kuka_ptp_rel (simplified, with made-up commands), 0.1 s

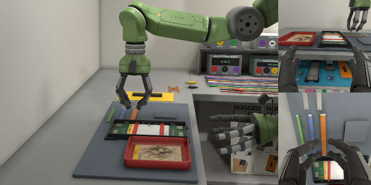R joints -4 -1 47 52 138 122 -38, 532 -165 55, 0 0 -100, -100 0 0, 20, tips 18 -20 147, 18 16 147, -18 16 147, -18 -16 147. L joints -98 -23 10 79 64 114 -13, 303 4 27, 99 1 -17, 1 -100 0, 126, tips 18 74 147, 18 -74 147, -18 -74 146, -18 74 147. Torso joints 768. Base. Camera 428 1026 379, 7 -97 -24, -100 -8 1

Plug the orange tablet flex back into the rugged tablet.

R: PTP_REL {A1 0.59, A2 0.54, A3 -0.83, A4 -0.35, A5 0.57, A6 -0.98, A7 -0.02}
R: GRIP(8.2)
R: SET_thumb({thumb_x 0.0, thumb_y -5.3, thumb_z 4.8})
R: SET_index({index_x 0.0, index_y 17.6, index_z 7.8})
R: SET_middle({middle_x 0.0, middle_y 17.5, middle_z 7.8})
R: SET_ring({ring_x 0.0, ring_y -17.9, ring_z 7.8})
